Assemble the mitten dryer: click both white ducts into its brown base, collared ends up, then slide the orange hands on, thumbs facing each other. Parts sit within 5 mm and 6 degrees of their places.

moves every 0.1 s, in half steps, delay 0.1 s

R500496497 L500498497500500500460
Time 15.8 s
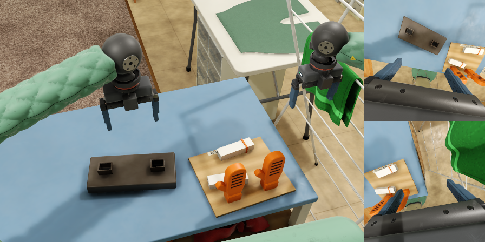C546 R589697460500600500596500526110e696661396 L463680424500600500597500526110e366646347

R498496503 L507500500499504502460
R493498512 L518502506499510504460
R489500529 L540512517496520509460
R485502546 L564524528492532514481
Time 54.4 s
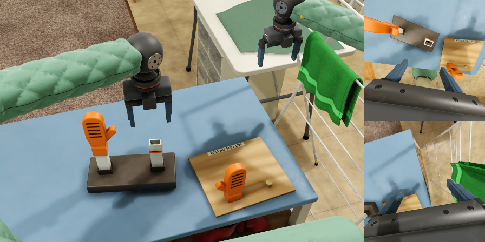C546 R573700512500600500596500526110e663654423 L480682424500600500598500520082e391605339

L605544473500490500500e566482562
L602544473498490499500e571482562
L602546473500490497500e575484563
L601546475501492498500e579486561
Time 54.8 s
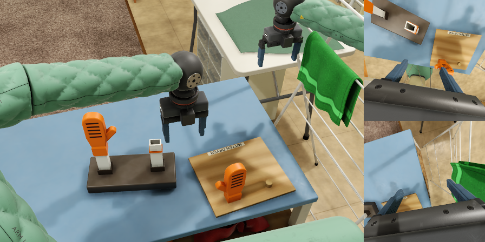C546 R573700512500600500596500526110e663654423 L502692419500600500596500527082e406600349

L599548474501492498500e584490562
L592550476501492498500e582496561
L587554477501492498500e582500561
L569550481500494500500e569506554
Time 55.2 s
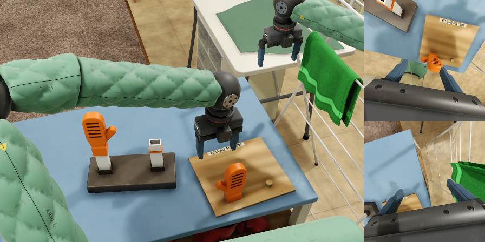C546 R573700512500600500596500526110e663654423 L522703415500600500595500532082e423596359

L545536486e549508541
L524522491500498497500e529510529
Le511510518
hold
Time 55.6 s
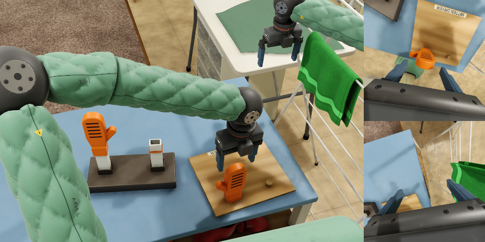C546 R573700512500600500596500526110e663654423 L531710413500600500594500535082e430596363

hold
hold
L500506497
L500516497502500501500
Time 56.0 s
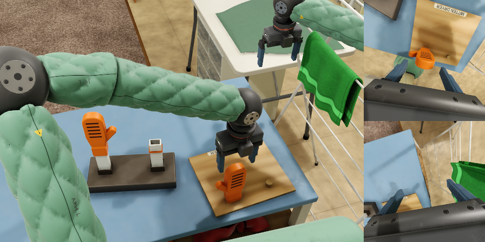C546 R573700512500600500596500526110e663654423 L531710413500600500594500535082e430596364

L498530499
L500540500
L500544500
L500540497
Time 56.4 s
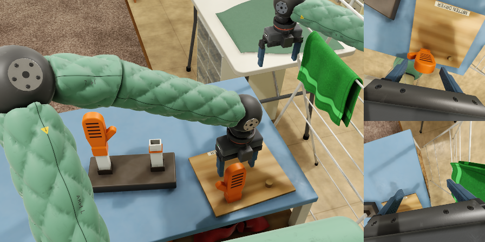C546 R573700512500600500596500526110e663654423 L531717413500600500594500535082e432599368

L498528496e515514524
L500516497
L500506497
hold
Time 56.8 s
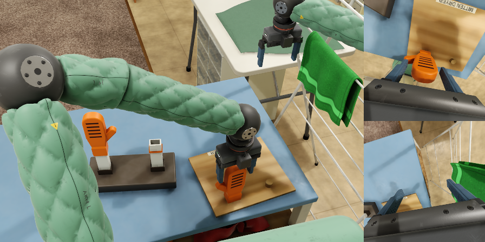C546 R573700512500600500596500526110e663654423 L531723413500600500594500535082e434599369

hold
L497496498500500500462
hold
L500498497
hold
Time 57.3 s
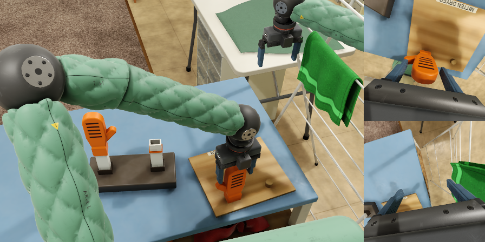C546 R573700512500600500596500526110e663654423 L531723413500600500594500535063e434599370

L500498497
hold
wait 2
L500486497
L497472498
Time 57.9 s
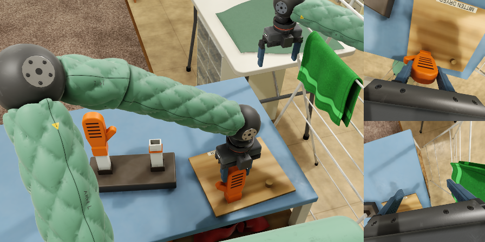C546 R573700512500600500596500526110e663654423 L531723413500600500594500535057e434599369

L489446502500502500500
L477424508e465496477
L455414517500506500500e447500468
L436414522500510500500e434508468
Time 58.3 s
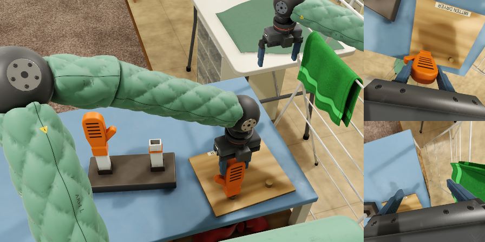C546 R573700512500600500596500526110e663654423 L529714414500600500594500534057e429598365

L421420529500512500500e425516470
L412424534500512500500e427520471
L412432534500512500500e435524474
L411432536502512501500
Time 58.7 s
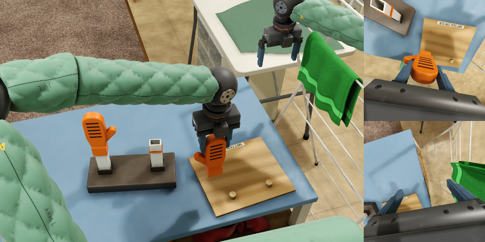C546 R573700512500600500596500526110e663654423 L512696421500600500597500525057e410600353

L409432535502512501500
L407436535499514502500e445528479
L404448536499514502500e452528484
L405462537502514501500e456530489
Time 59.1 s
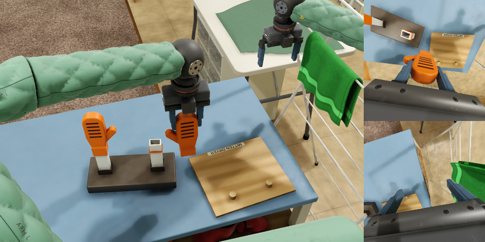C546 R573700512500600500596500526110e663654423 L495684427500600500599500517057e400603347

L412488534502512501500e460536497
L426510530500510500500e465538507
L451520519500506500500
L475516507
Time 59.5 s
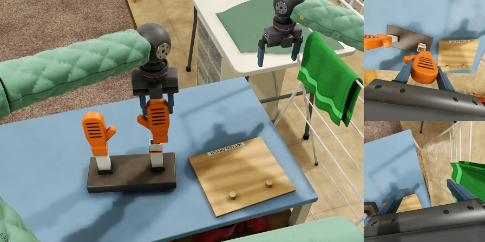C546 R573700512500600500596500526110e663654423 L477681435500600500600500508057e390609344

L491510498502502501500
hold
hold
L500496497
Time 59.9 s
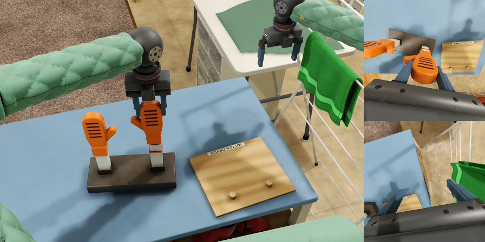C546 R573700512500600500596500526110e664654423 L474684436500600501600500506057e388611344

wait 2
L500498497
L500500497
L498504499
L500506500
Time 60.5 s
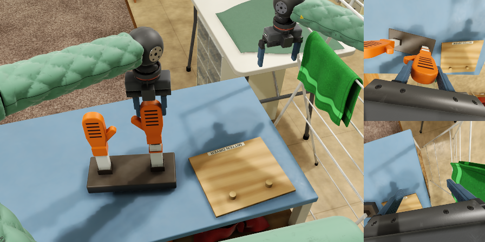C546 R573700512500600500596500526110e664654423 L474684436500600501600500506057e388611344

L500508500497498500500
L501508498
L500508497500500500500
L498508496
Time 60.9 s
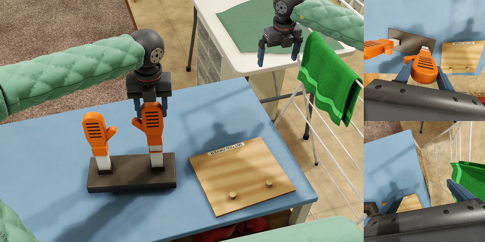C546 R573700512500600500596500526110e664654423 L475686437499600499600501507057e389612345

L498508496
L498508499
L498510499
L498510499e506506515
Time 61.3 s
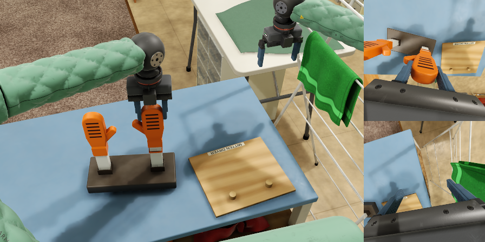C546 R573700512500600500596500526110e664654423 L475688436499600500600501507057e388613346

L500508497
L500508497
L498508496
L498508496
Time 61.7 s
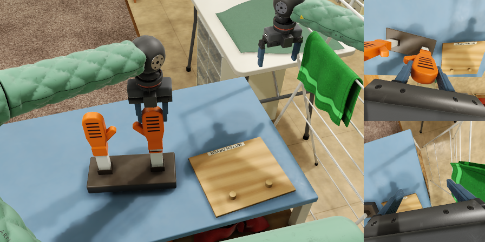C546 R573700512500600500596500526110e664654423 L475691437499600500600501507057e388613346

L498508496
L500510497
L500510497
L500508497
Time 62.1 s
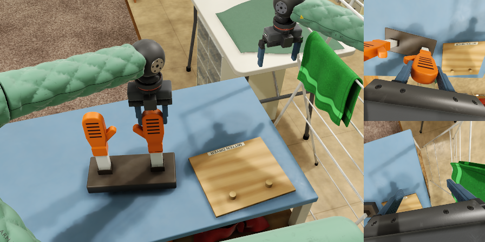C546 R573700512500600500596500526110e663654423 L475693436499600500600501507057e388614347

L500508497
hold
hold
L498498499500500500500
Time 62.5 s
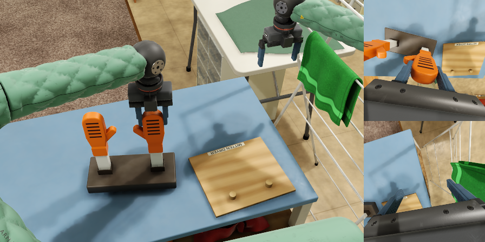C546 R573700512500600500596500526110e663654423 L475693436499600500600501507057e388614347

hold
hold
hold
L498496496500500500500
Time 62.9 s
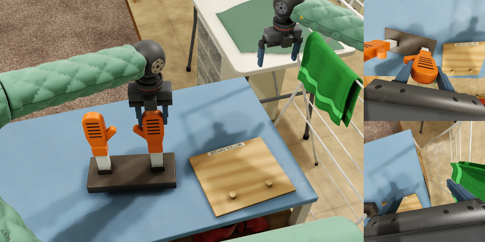C546 R573700512500600500596500526110e663654423 L475693437499600500600501507057e388614347

hold
hold
hold
L500496497500500500511
hold
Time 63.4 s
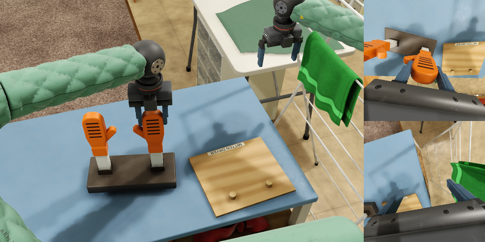C546 R573700512500600500596500526110e664654423 L475693437499600500600501507057e388614347

L500498497
hold
L498498496500500500508
L497492498
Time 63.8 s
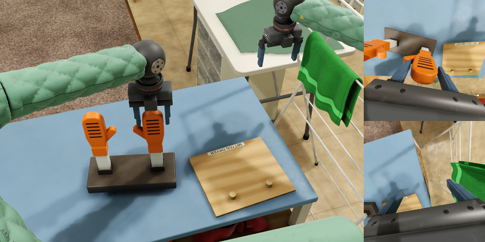C546 R573700512500600500596500526110e664654423 L475693437499600499600501507076e388614347

L497482498
L500456497
L500422497501500498515e512484494
L500402497e516476489
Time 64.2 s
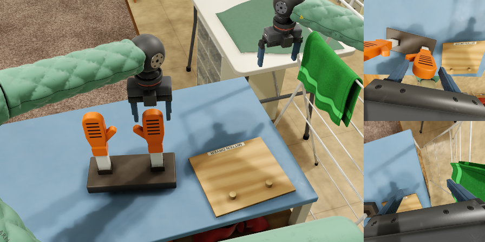C546 R573700512500600500596500526110e664654423 L475685437500600500600500507091e389612345

L498396496e517476490
L500414497
L498440499
L497468498
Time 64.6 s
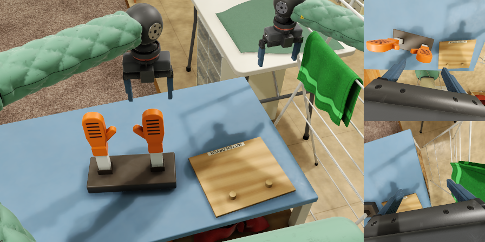C546 R574700512500600500596500526110e663654423 L475667436500600500600500507091e391607341

hold
L498496496
hold
hold
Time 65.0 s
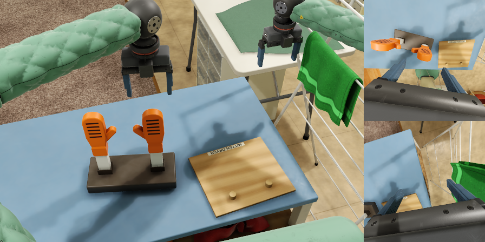C546 R573700512500600500596500526110e663654423 L475666436500600500600500507091e391607341

hold
hold
hold
hold
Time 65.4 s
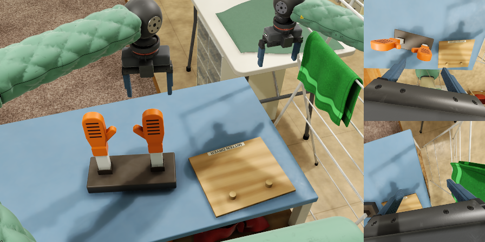C546 R573700512500600500596500526110e663654423 L475666436500600500600500507091e391607341

hold
hold
hold
hold
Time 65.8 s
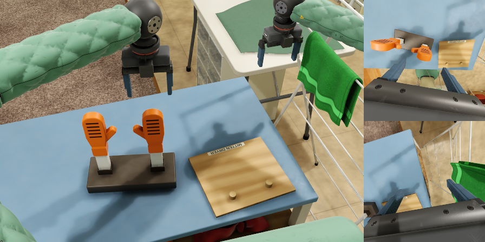C546 R573700512500600500596500526110e663654423 L475666436500600500600500507091e391607341

done
